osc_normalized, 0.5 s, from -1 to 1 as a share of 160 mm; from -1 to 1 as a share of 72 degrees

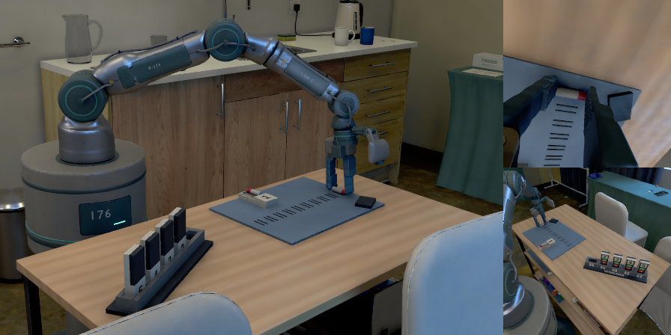R 397 643 27, 15 3 -99, 96 21 15, 48. Base. Camera 1773 -577 697, -80 51 -32, 53 84 2

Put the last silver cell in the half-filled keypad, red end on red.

[-0.054, -0.178, 0.179, -0.001, 0.001, 0.000, -0.01, 0.000, 0.000, 0.000]
